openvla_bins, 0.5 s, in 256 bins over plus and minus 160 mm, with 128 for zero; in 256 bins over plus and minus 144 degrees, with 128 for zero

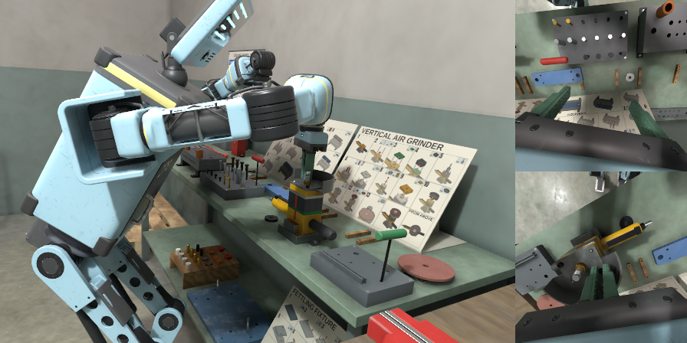R 131 10 1030, -6 97 22, -27 -23 93, 8. L 7 -196 1430, -5 97 24, -18 -25 95, 106. Base. Camera 407, 7 -97 -24

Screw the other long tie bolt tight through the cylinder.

128 128 128 124 181 140 0 128 128 128 128 128 128 245 128 128 128
